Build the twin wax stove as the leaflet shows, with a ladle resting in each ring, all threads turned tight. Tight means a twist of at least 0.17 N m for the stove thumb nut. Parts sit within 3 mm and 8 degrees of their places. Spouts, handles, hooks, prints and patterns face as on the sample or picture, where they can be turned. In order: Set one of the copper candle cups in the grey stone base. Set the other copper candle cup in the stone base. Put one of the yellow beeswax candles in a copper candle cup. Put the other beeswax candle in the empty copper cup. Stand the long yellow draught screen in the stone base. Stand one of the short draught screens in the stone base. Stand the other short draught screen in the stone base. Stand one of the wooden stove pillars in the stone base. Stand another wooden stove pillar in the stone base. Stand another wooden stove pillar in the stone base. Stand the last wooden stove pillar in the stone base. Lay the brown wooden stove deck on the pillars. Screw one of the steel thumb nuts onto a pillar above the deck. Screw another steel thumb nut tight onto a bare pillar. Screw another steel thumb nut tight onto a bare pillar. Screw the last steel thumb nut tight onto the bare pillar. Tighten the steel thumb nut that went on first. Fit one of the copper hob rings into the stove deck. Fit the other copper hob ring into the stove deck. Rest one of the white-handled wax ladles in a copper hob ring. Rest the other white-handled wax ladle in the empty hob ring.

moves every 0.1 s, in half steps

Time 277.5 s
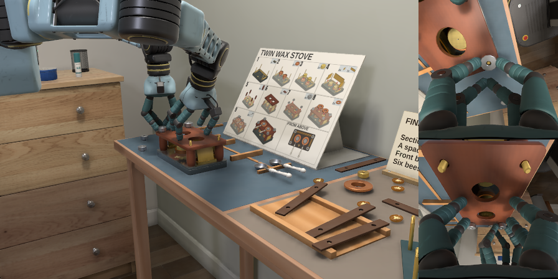C515 R487563515475588540415500447060t518462631i519538631m481537631r481462631e479494423 L467565535500600501401500486018t519517630i519483630m481493630r481503630e414497588

R496514499502500501500t502501499i500489501m500505499r500496500 L502492501t501502500i500498500m500498500r500502500
R496508499502500499500i500491501 L502478501t500503500i500496500m500496500r500504500
R496496499t500512500i500485500m500488500r500512500 L496466516500494500500t499507500i500492500m500487500r500512500
R498480499i500488499m500488500r500512500 L488460542500478500500t499508500m500486500r500517500
R489466505501490498500i500493499m500488500r500512500 L476466574500462500500t499512500i500489500m500482500r500521500
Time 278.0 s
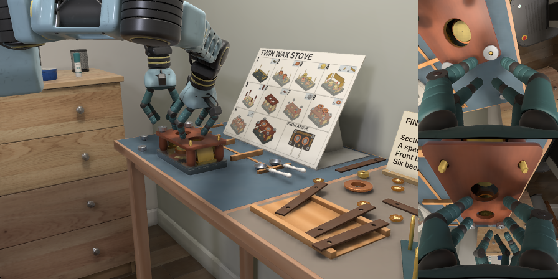C515 R487562515475588540415500447042t519470631i519529632m481533631r481467631e479494422 L467560538500600500401500483032t519525630i519477631m481484631r481513631e412495591

R475454515497470495500i500497499r500505500 L469474601500450500500t499517500i500484500m500479500r500524500
R458460528491450490500t499500500m500499500 L462484617500442500500t500511501i500487500m500483500r500519500
R448474536488434487500t500506499i500489498m500490498r500509498 L463490626500438500500t500505501
R442488540488426485500t500500501i500499500m500497500r500503500e528480592 L463492627501436502500r500506500
R440494540487420483500t500506499i500492498m500491498r500509498 L465492627501438502500t500499500e424496559
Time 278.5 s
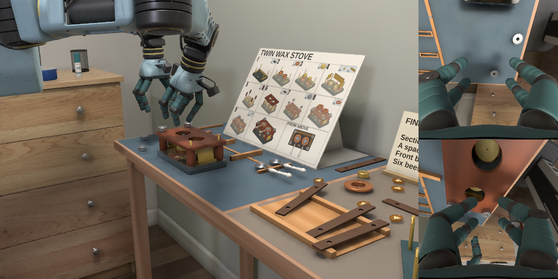C515 R478556521469592523443501418029t519476631i519522630m481524630r481476630e482490432 L460556564500600500419500442059t519538631i519462631m481463631r481537631e399493606

R440496540489420480500t500497501i500504501m500502501r500499501e519480598 L464492625501438502500e427492552
R438496539492420479500t500498500e514486593 L464492623500438500500
R436498540495420481500 L463494619500438500500
R437498537497420480500 L466492614500442500500
R438496539501422479500 L472494598502450499500
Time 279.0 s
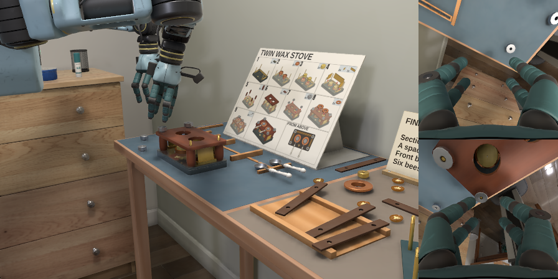C515 R466555528476597501498501400034t518475631i519525631m481525631r481475631e485487451 L453554589500600499451499413059t519538631i519462631m481462631r481538631e383492616

R437498537503422479500r500499500 L479494572502464501500
R437498535505422478500 L486496543502478501500
R436500533507420480500 L492498519
R436510533509420481500
R438528533512422482500e484502566 L498500501
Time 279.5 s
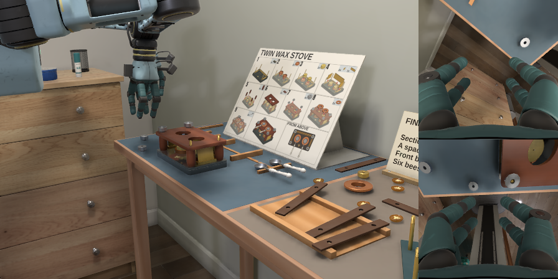C515 R453556536493600496553501415034t518474631i519525631m481526631r481474631e484485467 L451554597500600500463500407059t519538631i519462631m481462631r481538631e377492618

R444556529512430484500e485514560
R456586522510446489500e488530549
R471596514507464494500
R485584506505482497500
R494556502504492499500
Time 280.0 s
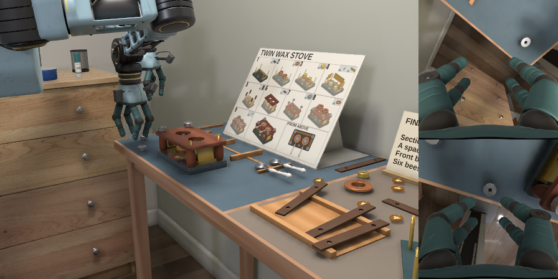C515 R446571541500600500577500436034t518474631i519525631m481526631r481474631e481490477 L451554597500600500463500407059t519538631i519462631m481462631r481538631e377492618

R498530499
hold
hold
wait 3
R501498496 L497498497
R502500493 L497498495
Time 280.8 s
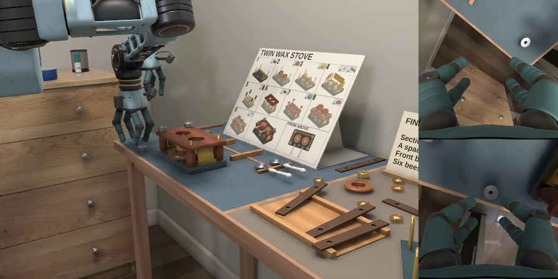C515 R446574541500600501577501437034t518474631i519525631m481526631r481474631e481492478 L451554597500600500463500407059t519538631i519462631m481462631r481538631e377492618

hold
R501500496
hold
hold
R504514501
R507530502
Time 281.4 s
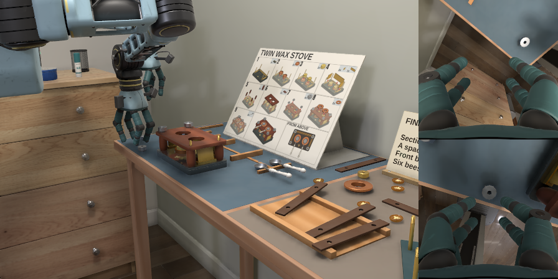C515 R447575540500600501577501436034t518474631i519525631m481526631r481474631e481492477 L451554597500600500463500407059t519538631i519462631m481462631r481538631e377492618

R507540502498500499500
R504538501
R502526499
hold
hold
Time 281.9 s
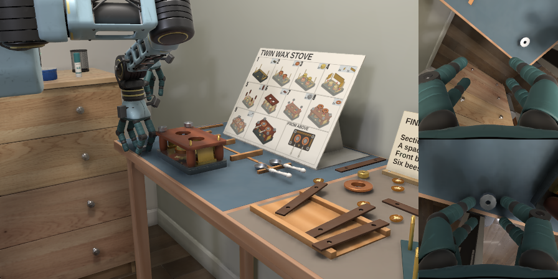C515 R448582541500600500577499436034t518474631i519525631m481526631r481474631e480496479 L451554597500600500463500407059t519538631i519462631m481462631r481538631e377492618

Rt500506500i500494500m500494500r500506500
Rt500503500i500498500m500497500r500503500
Rt500507498i500489497m500489497r500511497
Rt500505500i500495500m500494500r500505500
Rr500505500
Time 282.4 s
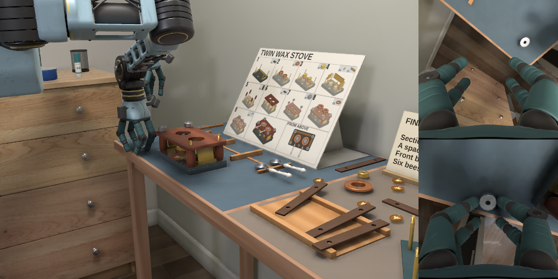C515 R448582541500600500577500436022t518480630i519519630m481518630r481482630e480496479 L451554597500600500463500407059t519538631i519462631m481462631r481538631e377492618

Rt500498501i500503501m500497501r500502501
Ri500502500m500497500r500503500
Rt500506498i500490497m500492497r500508497
Rt500514495i500480493m500483493r500516493
Rt500518493i500474489m500478489r500521490
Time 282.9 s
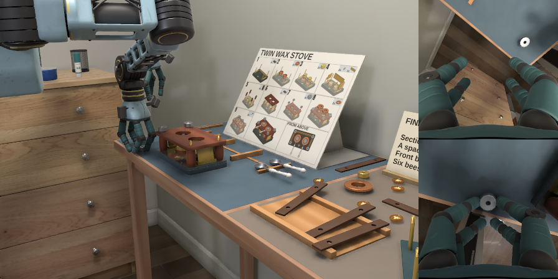C515 R448582541500600500577500436020t518482631i519518631m481510629r481489629e480496479 L451554597500600500463500407059t519538631i519462631m481462631r481538631e377492618

Rm500483492
Rt500516494r500512494
Rt500513496i500479492m500492496r500509497
Rt500508498i500486495m500498499r500502500
Rt500506498i500489496m500501500r500500501
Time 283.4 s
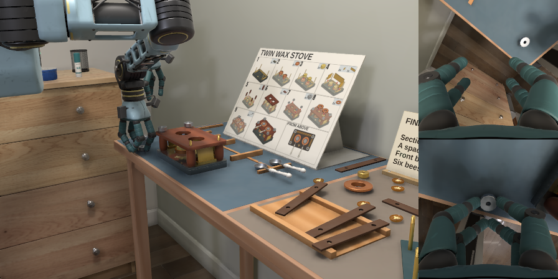C515 R448582541500600500577500436019t518482631i519518631m481506627r481493628e480496479 L451554597500600500463500407059t519538631i519462631m481462631r481538631e377492618

Rt500507498
Rm500499500
R499490498r500501499 L502498491500494500500
R499474498 L506498482501484502500
R501446496502498499500 L515498463502466506500
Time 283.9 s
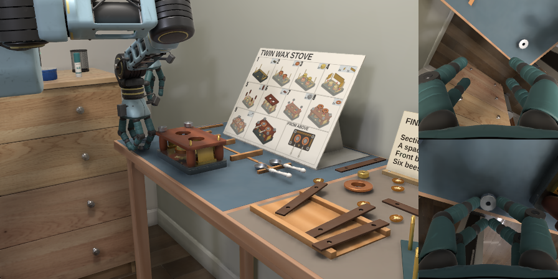C515 R448579541500600500577500436020t518482631i519518631m481507628r481493628e480495479 L451554595499600500468500405059t519538631i519462631m481462631r481538631e378492617

R506414490500492500500 L524498442503446510500e561492474
R521394476500480500500 L534500425502430514500
R538392457500460500500t500509497i500486495m500496498r500503498 L538500416502420516500
R556412438500442500500t500511497i500483494m500494497r500506498 L539500413498418517500
R569442424498428501500t500512496i500481492m500492496r500508496 L539498413498416515500
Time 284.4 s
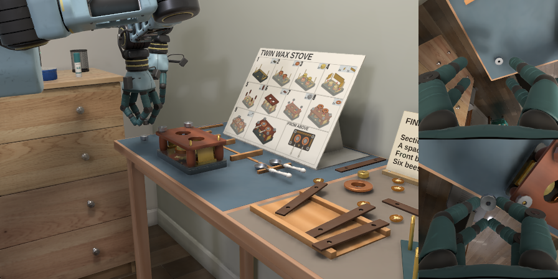C515 R453561536501600501588500452019t518482631i519518631m481506628r481493627e483485468 L457554582490599499513500401059t519538631i519462631m481462631r481538631e392491610

R575468416498420501500t500514495i500479491m500490495r500510495 L539498413496416516500
R579484415498416501500t500515494i500476490m500489494r500511494e507492393 L537500414493414514500
R579490415498416501500t500516494i500475489m500488494r500512494 L537500414491414513500
R579492415498416501500t500515494 L536500416488414511500
R577492416498416499500 L536500416487416512500
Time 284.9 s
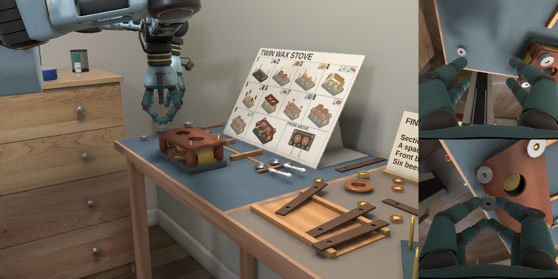C515 R470557518500600501600500508018t518483631i519517631m481505627r481494627e485484445 L466554564484598485568500426059t519538631i519462631m481462631r481538631e404493601

R577490416499416498500 L536500416486416510500
R577490416499416498500 L534500417484416508500
R579490415499416498500 L534500417483414505500
R578494418498418499500 L533500419482414503500
R573500423498422499500 L532500417482414503500
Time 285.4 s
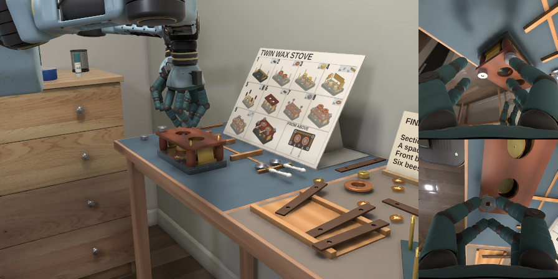C515 R488555499500600501573499568018t518483631i519517631m481505627r481494627e480486425 L475554544495594465599500485060t519538631i519462631m481462631r481538631e408496596

R558512437498436499500e481510458 L532500417484416500500
R539526459498458501500e490508478 L532500417482416496500
R519528478499478498500e496502493 L528504418482418494500
R506520492e501502502 L526512425484424494500
R499508498499498498500t500514495i500478490m500490495r500510495e501500502 L518522442486440493500
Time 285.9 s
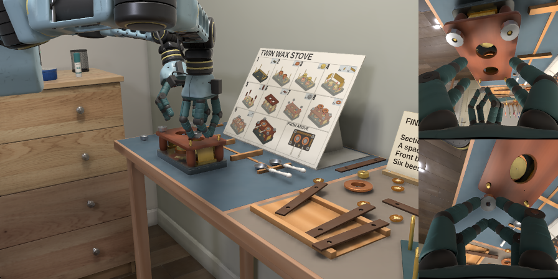C515 R495560492500600501555499584018t518483631i519517631m481505627r481494627e477488419 L482556527519589459591500542060t519538631i519462631m481462631r481538631e409497595

R496500501t500509497i500485494m500497498r500503498e503502503 L509532464493464496500e510502489
Rt500506498i500489496m500501500r500499500 L502536485
L499532498
L498528501
Rt500507498m500499500r500501500 L498522501
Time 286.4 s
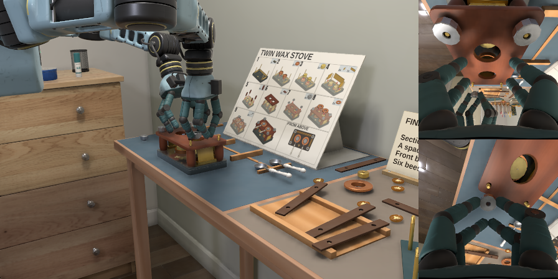C515 R495560492500600500555500584019t518482631i519518631m481507628r481492628e477488419 L483562524525588459586500552060t519538631i519462631m481462631r481538631e410498593

L498520499
L498520499
L498524499
Li500499501
hold
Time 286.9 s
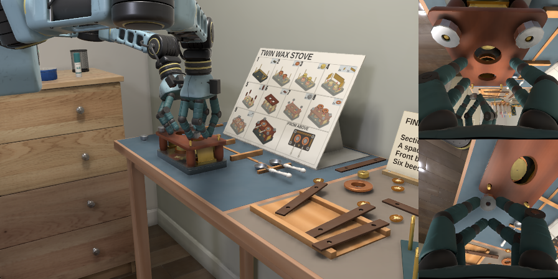C515 R494559492500600500555499584019t518482631i519518631m481507628r481492628e477488420 L483563524525588459585500552059t518538631i519463630m481462631r481538631e411499592

Li500499502
hold
Li500499502
Lt501500501
Li500499502
R501500502
R501500504 Lt501500501
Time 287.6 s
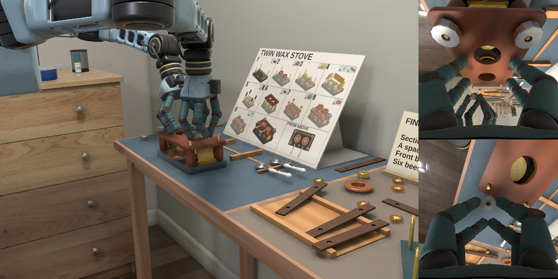C515 R494560492500600500555499584019t518482631i519518631m481507628r481492628e477488420 L483563524525588459585500552059t518538631i519462631m481462631r481538631e411499592

Li500498502
hold
L498524499t501501501
hold
hold
Li500498502
hold
Lt502501501
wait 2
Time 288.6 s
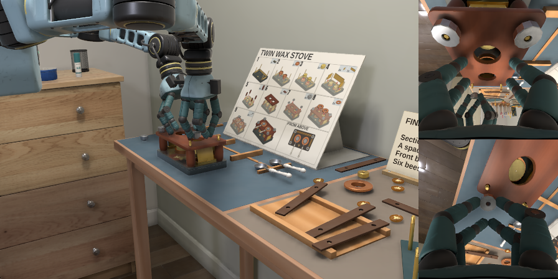C515 R494560493500600500555500584019t518482631i519518631m481507628r481492628e477488420 L483563524524588459586500552059t518538632i519463632m481462631r481538631e411499592

hold
Li500497501
Lt501501500
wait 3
Lt501502500i500497501
hold
R499500502
R491502506
R484504508 Li500497500
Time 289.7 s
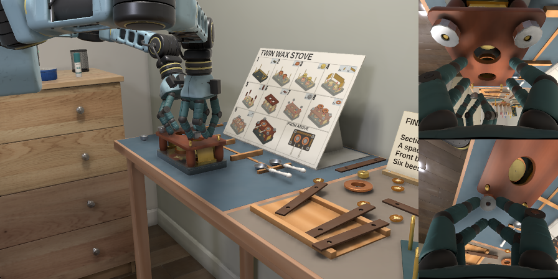C515 R494560493500600500555500584019t518482631i519518631m481507628r481492628e478488420 L483563523524588459586501552059t519538631i519462631m481462631r481538631e411499592

R480506511
R482510511
R489514507 Li500497501
R495516503
R498518501
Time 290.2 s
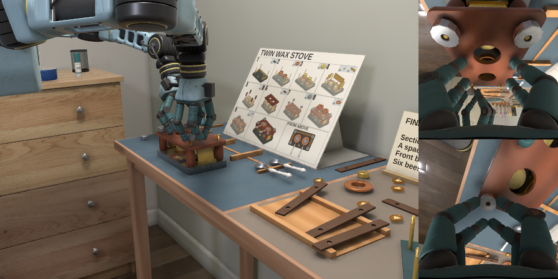C515 R491561494500600500555500584019t518482631i519518631m481507628r481492628e478489422 L483563523525588459585500552060t519538631i519462630m481462631r481538631e411499592

R501516502
R501512502 Lt501502501
Li500497502
Lt501503501
hold
hold
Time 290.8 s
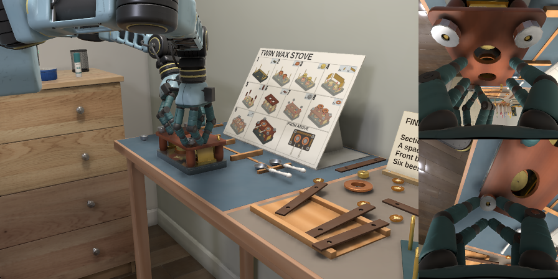C515 R491564495500600500555500584019t518482631i519518631m481507628r481492628e479489422 L483563523525588459585500552059t519538631i519462631m481462631r481538631e411499592

hold
hold
hold
R501502502
hold
Li500496501
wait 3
R498502499500522500500
R495502495498548501500
R490502492499586502500 Li500495501
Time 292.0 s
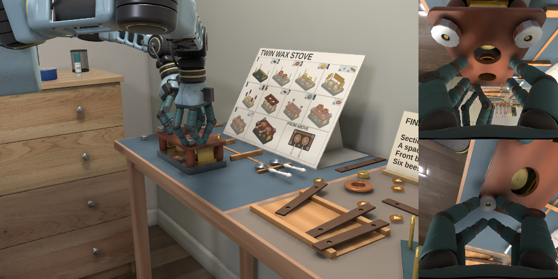C515 R491564494500600500563500578019t518482631i519518631m481507628r481492628e478489422 L483563523525588459585500552059t519538631i519462631m481462631r481538631e411499592

R485502489499614502500t500509497i500486495m500496498r500504498e495500487
R481502491500634500500t500511496i500484493m500494497r500506497e494498491
R480502493500642500500t500512496i500481492m500492496r500508496
R479502497500644500500t500513495i500478491m500490495r500510495
R478500502498644501500t500514494i500476489m500489494r500511494
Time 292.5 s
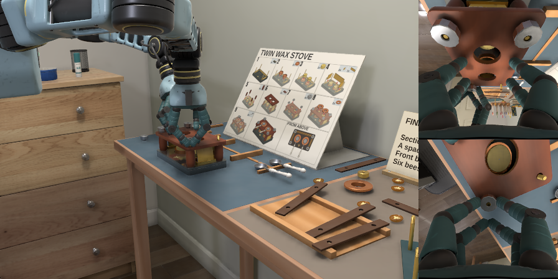C515 R487564493500600500600500498018t518483630i519518631m481506627r481494627e477490420 L483563523525588459586500552060t519538631i519462631m481462631r481538631e411500592

R479500508498644501500t500515495i500475489m500488494r500512494
R480500511498644501500e506498509 Li500496502
R483502515500644500500e507494511 Lt502504501
R486502518500644500500
R489502521500644500500
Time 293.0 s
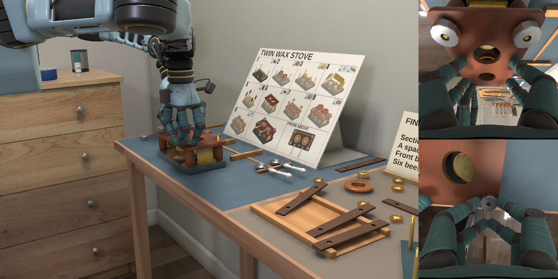C515 R484564494500600500558500419018t518484631i519518631m481505627r481494627e478489421 L483563523524588459586500551059t518537631i519462631m481462631r481538631e411499592

R493502522500646500500 Li500496501
R498502523500646500500 Lt502505500
R502502524500644500500e509500520
R508502523501644502500e509496525
R512502522501644502500
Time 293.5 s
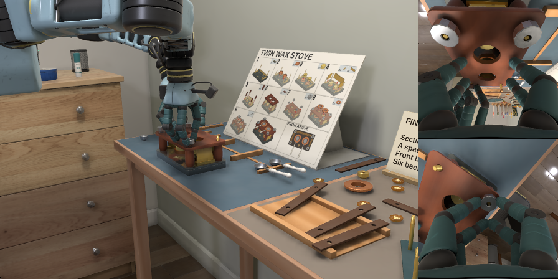C515 R483564499500600500450500413018t518484631i519518631m481505627r481494627e480490425 L483563523524588459586500551060t519537631i519462631m481462631r481538631e411499592

R515502519500646500500
R519502516500644500500
R520502511500644500500
R520502507500644500500e503500503 Li500496501
R521502503500644500500e501498504 Lt501505500
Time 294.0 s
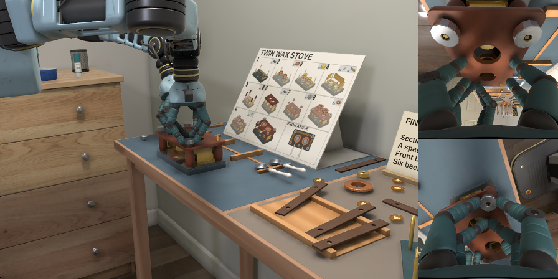C515 R487564501500600500400500499018t518483631i519517631m481505627r481494627e481491428 L483563523524588459586500551060t519538631i519462631m481462631r481538631e411499592

R523502500500646500500e500496500
R521502494500646500500
R518502491500642500500
R514502490500620500500
R511502493502592499500
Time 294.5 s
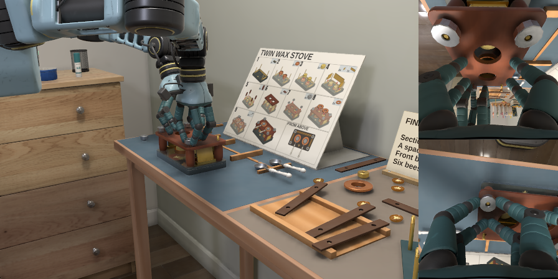C515 R490564499500600500439500579018t518483631i519517631m481505627r481494627e481491426 L483563523524588459586500551060t519538631i519463631m481462631r481538631e411499592

R507502496502556499500
Li500495501
R502502501500510500500
hold
Li500494501
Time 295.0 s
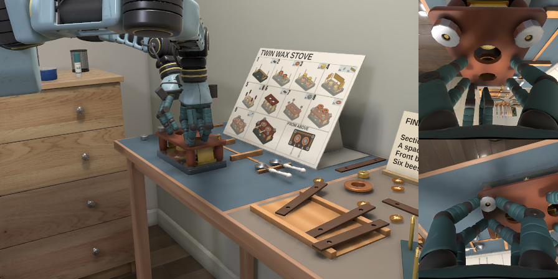C515 R491564498500600500468500595018t518483631i519517631m481505627r481494627e480491425 L483563524524588459586500552060t519539631i519463631m481462631r481538631e411499592

hold
Lt500503501
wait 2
Li500494501
Rt500509497i500486495m500493497r500507497
R501500502t500501500i500499500m500499500r500501500
Rt500498500i500502500m500502500r500498500 Li500493501
R502498501t500496500i500504500m500504500r500496500
R501498502500490500500t500494500i500507500m500511501r500490501
R500496506500470500500t500494499i500507500m500513502r500488502
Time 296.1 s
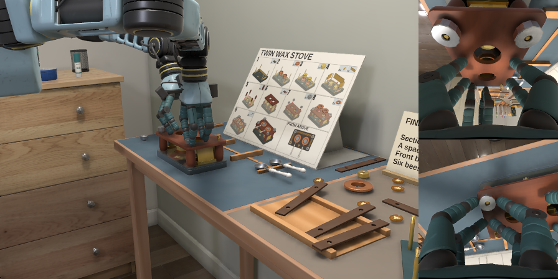C515 R491564499500600500467500594026t518478631i519521631m481509628r481490628e480491425 L483563524525588460585500552060t518538631i519462631m481462631r481538631e411499592

R496498509500438500500t500497500i500503500m500512503r500489503
R493498512500402500500t500500499m500509502r500492502e504494509
R487500514500374500500t500502500r500495502e505494511
R483500515500360500500r500496501e505492511
R480502511500354500500e503494512
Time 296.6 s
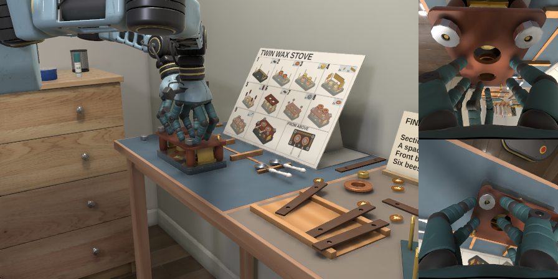C515 R489564501500600500415500553031t518476631i519524631m481522630r481478631e481490427 L483563524525588459585500552060t518538631i519462631m481462631r481538631e411499592

R479500508500354500500 Lt501503500
R478500502500352500500
R476500496501354502500
R479500491501354502500 Lt501503501i500493502
R480502487501354502500e495496489
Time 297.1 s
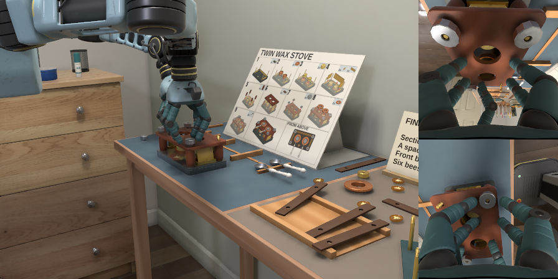C515 R485564501500600500408500462031t518477631i519524631m481523630r481477631e481490427 L483563524524588459585500552060t518538631i519462631m481462631r481538631e411500592

R485500483500352500500
R489502480500352500500
R494500479500352500500 Li500493501
R498502478500354500500e491500480
R503500479500354500500e491500480
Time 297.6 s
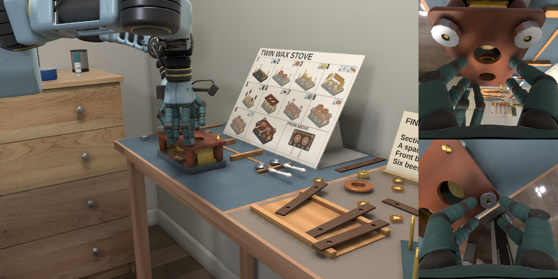C515 R482564497500600500499500400031t518477631i519524631m481523631r481477631e479490423 L483563524524588459586500552060t518538631i519462632m481462631r481538631e411500592

R507502480500354500500e491496482 Lt502503500
R511502480501352502500e492498484
R516502481501352502500
R519500487501354502500 Lt501504500
R520500491500354500500
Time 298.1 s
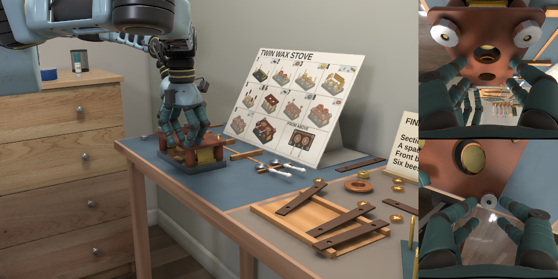C515 R485564493499600500586500450031t518477631i519524631m481523631r481477631e477490420 L483563523524588459586500551060t519538631i519462631m481462631r481538631e411499592

R522500496500354500500 Li500493500
R523502500500352500500e502496506
R522500505500364500500t500505500i500490500m500496500r500505500e504494507
R519500508502388499500e504494507 Li500494501
R512500507500420500500i500495500 Lt501504501
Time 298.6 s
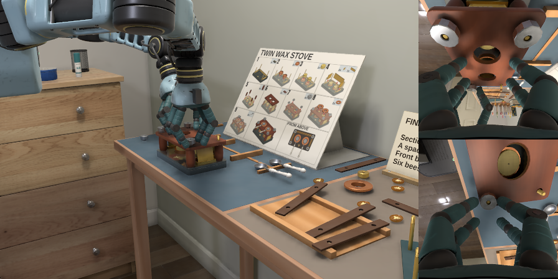C515 R489564493500600500589500545023t518480631i519519631m481520631r481479631e478490420 L483563523524588459586500552060t519538631i519462631m481462631r481538631e411499592

R505502505500454500500t500505500i500501500m500496501r500505500
R500504500500490500500t501500500m500496501r500505500
R498502499500526500500t500499500
R493502496500562500500t500503499i500493498m500497499r500503499
R486502495500598500500t500511497i500484495m500488495r500511496
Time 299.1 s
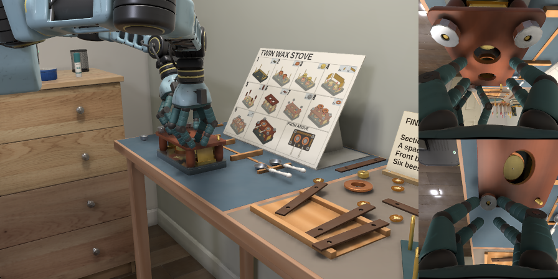C515 R489564493500600500587500550023t519481631i519520631m481516631r481485631e478490420 L483563523525588459585500552060t519538631i519462631m481462631r481538631e411499592

R481500497500626500500t500516494i500476490m500480490r500519491
R477500500500640500500t500517493i500474489m500480490r500520490e497498497
R476500504500646500500t500517493i500474488e500496500
R477500508500646500500m500488494e502496508
R481500513498648501500r500512494
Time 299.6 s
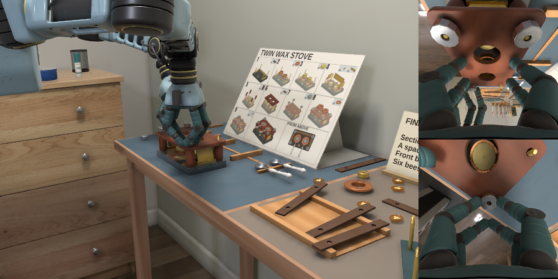C515 R485564493500600500590500457018t518484630i519518631m481506627r481495627e477490420 L483563523525588459586500552060t519538631i519462631m481462631r481538631e411499592

R482500517498646501500
R487500520500646500500
R490500523500646500500 Lt501505501
R494500524500648500500e511498518
R500500525500648500500e510496524 Li500495501
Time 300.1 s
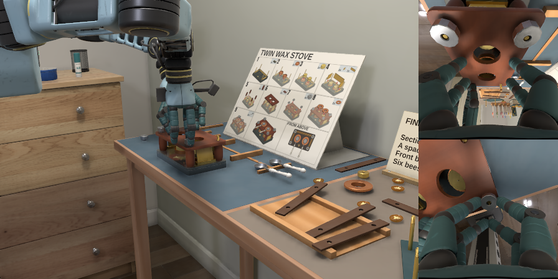C515 R483564497500600500508500400018t518484630i519518631m481506627r481495627e479491423 L483563523525588459586500552060t519537631i519461631m481462631r481538631e411499592

R504500524500648500500e510494522
R508500523500646500500e508500523
R514500521500646500500e508500514
R517500518500646500500e506502515
R520500513500646500500e504500509 Lt501506500
